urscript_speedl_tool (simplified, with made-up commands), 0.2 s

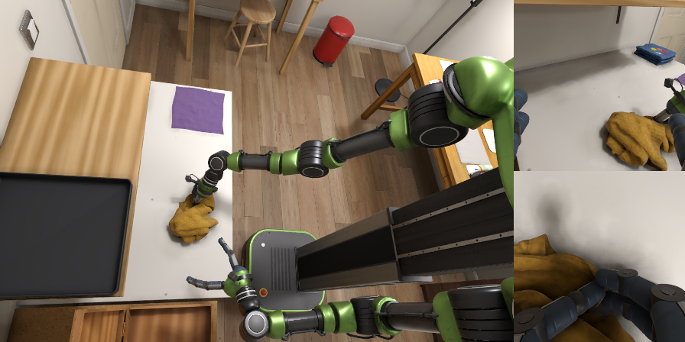R 51 1224 423, -25 97 5, 18 0 98, 0, tips 0 -3 140, 12 5 143, -12 8 144. L 94 979 121, -77 34 54, 58 0 82, 126, tips 0 75 145, 12 -74 147, -12 -74 147. Base. Camera 2041, 23 89 40, 97 -25 0

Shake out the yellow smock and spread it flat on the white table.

right: speedl(in_tool([0.000, 0.000, 0.000, 0.00, 0.00, 0.00]), a=5)
right: rq_move(255)
right: set_thumb([0.000, 0.008, 0.000])
right: set_index([0.000, -0.009, -0.001])
right: set_middle([0.000, -0.008, -0.003])
left: speedl(in_tool([0.000, 0.000, 0.000, 0.00, 0.00, 0.00]), a=5)
left: rq_move(0)
left: set_thumb([0.000, 0.000, 0.000])
left: set_index([0.000, 0.000, 0.000])
left: set_middle([0.000, 0.000, 0.000])
set_base([0.000, 0.000, 0.00])
